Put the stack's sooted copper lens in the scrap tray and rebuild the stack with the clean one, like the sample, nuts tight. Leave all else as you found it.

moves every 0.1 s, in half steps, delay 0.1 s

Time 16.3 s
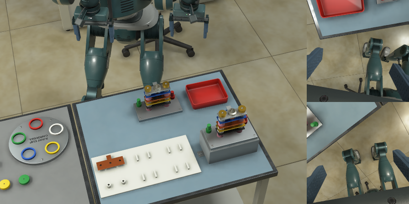C547 R443800599500600500401500514110e380757640 L526812614500600500401500514110e578767668

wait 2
L502500500
L506500501500498502500
L508500502500496502500
L510500502500494502500e505506512
L514498503499494504500e506506516
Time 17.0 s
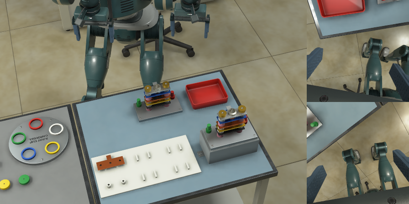C547 R443800599500600500401500514110e380757640 L527812615499600499401499513110e579769669

L515498506499492504500e510512519
L517500506499490506500e512516519
L519502507499490506500e511520521
L519502507498490508500e513524522
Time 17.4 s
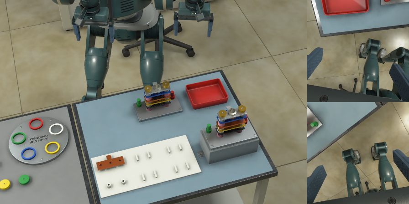C547 R443800599500600500401500514110e380757640 L530812616496600498400496507110e580771672

L518504509500490508500e514528520
L516506508500492508500e514530518
L516508508499492510500e514534518
L513508507501492511500
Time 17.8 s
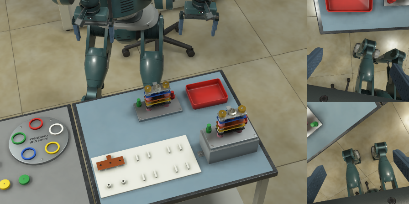C547 R443800599500600500401500514110e380757640 L534813617490599497400490500110e583777677

L511510507501492511500
L507512506501494513500e513544507
L503512505501496513500e512544503
L498512501501498511500e510542494
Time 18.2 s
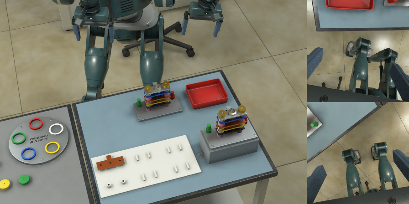C547 R443800599500600500401500514110e380757640 L536815619482598497402481494110e586785679

L494512500501498511500e509544490
L490512499503500511500e508544485
L486510499501504511500e505540481
L482510498502506509500e502534476
